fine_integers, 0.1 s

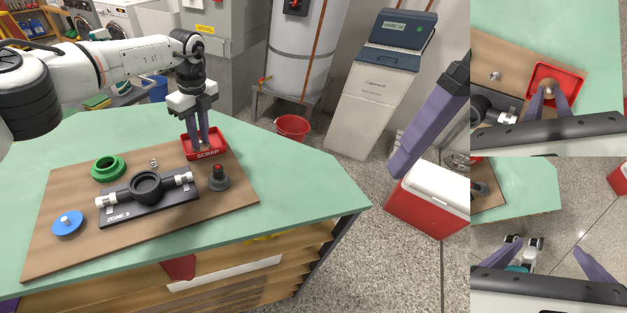R 356 -259 250, 0 0 -100, 0 -100 0, 128. L 623 140 43, 0 0 -100, 81 -58 0, 25. Base. Camera 151 6 457, 71 5 -70, 7 -100 0
35629,-25935,25037,-31413,22,-11,12800,62302,13951,4302,-27925,-14362,13,2462,0,0,0

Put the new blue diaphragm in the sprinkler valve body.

35630,-25935,25037,-31414,21,-12,12800,61824,14382,6618,-27926,-14365,-1,2462,-16,-4,2
